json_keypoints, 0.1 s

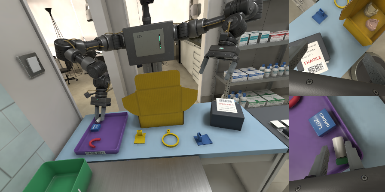R 561 -329 29, 46 -19 -87, -37 -93 0, 32. L 577 274 225, 31 -44 -84, -82 -58 0, 110. Base. Camera 1136 12 464, -87 -10 -49, -3 99 -14
{"right": {"points": [506.0, -306.1, 132.9, 570.6, -304.3, 28.5, 551.2, -353.0, 28.7]}, "left": {"points": [539.7, 327.6, 326.0, 523.9, 236.8, 225.3, 630.1, 311.8, 225.1]}, "base": [0.0, 0.0, 0.000]}

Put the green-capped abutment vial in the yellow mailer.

{"right": {"points": [505.0, -306.3, 127.5, 569.9, -305.7, 23.6, 551.6, -351.5, 23.6]}, "left": {"points": [539.7, 328.0, 325.8, 524.0, 237.2, 225.1, 630.2, 312.1, 224.8]}, "base": [0.1, 0.0, 0.000]}
